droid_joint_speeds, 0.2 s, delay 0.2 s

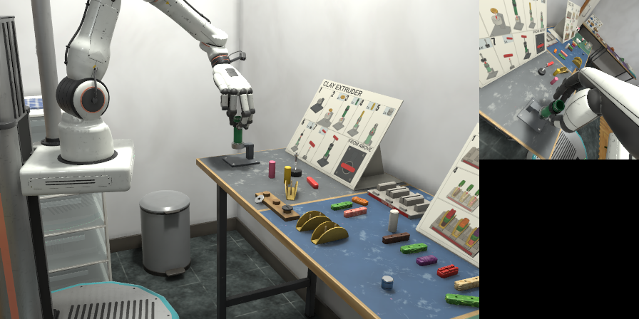R joints -34 15 110 -62 82 96, 533 162 146, -1 0 -100, 40 -92 0, 41, tips 21 35 177, 34 98 179, 9 97 178, -14 58 92, -31 56 82. Torso joints 466. Base. Camera 278 -1434 549, 15 94 -32, 99 -16 1

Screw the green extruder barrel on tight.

[0.36, -0.49, 0.59, 0.22, -1.60, -0.99, 0.70, 0.000, 0.000, 0.000, 0.000, 0.000, 0.000, 0.000, 0.000, 0.000, 0.000, 0.000, 0.000, 0.004, -0.006, 0.002, 0.000, 0.000, 0.000, 0.00]
